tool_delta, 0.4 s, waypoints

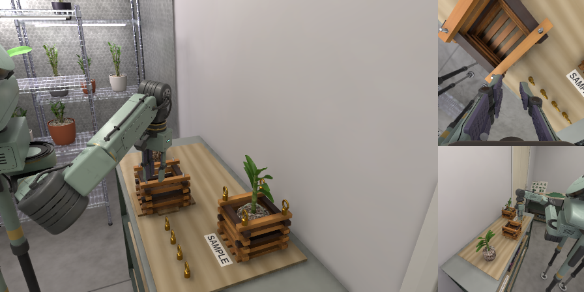R -183 462 820, -7 100 3, 93 8 -36, 30. Base. Camera 1454, 1 41 91, 100 -2 0

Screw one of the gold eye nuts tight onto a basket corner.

R436579530494497434500 B500500500
